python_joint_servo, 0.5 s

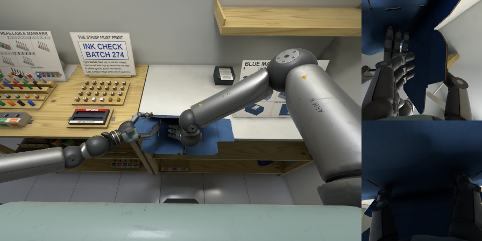R joints 91 7 -126 109 -56 -47 99, 507 -11 24, 58 8 -81, -3 100 8, 126, tips 0 -75 145, 23 76 146, 0 74 147, -23 74 147. L joints 47 72 -98 121 22 3 -69, 488 135 130, 62 -75 -23, 73 44 53, 39, tips 0 34 147, 23 -23 146, 0 -23 147, -23 -23 146. Torso joints 751. Base. Head 1 55. Camera 122 3 667, 57 1 -82, 1 -100 0
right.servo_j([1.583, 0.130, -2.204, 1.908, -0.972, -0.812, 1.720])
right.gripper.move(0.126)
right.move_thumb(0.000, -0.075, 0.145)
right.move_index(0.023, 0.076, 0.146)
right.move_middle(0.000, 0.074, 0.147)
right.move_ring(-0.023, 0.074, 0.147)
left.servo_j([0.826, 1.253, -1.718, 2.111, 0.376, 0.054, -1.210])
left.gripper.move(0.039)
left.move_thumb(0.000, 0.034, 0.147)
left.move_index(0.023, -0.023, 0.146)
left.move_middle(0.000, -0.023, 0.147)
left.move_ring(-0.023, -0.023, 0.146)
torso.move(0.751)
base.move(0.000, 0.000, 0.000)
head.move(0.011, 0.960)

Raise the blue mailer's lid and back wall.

right.servo_j([1.572, 0.144, -2.225, 1.897, -0.906, -0.821, 1.674])
right.gripper.move(0.117)
right.move_thumb(0.000, -0.068, 0.147)
right.move_index(0.023, 0.067, 0.149)
right.move_ring(-0.023, 0.073, 0.147)
left.servo_j([0.828, 1.249, -1.716, 2.104, 0.372, 0.056, -1.204])
left.gripper.move(0.027)
left.move_thumb(0.000, 0.023, 0.144)
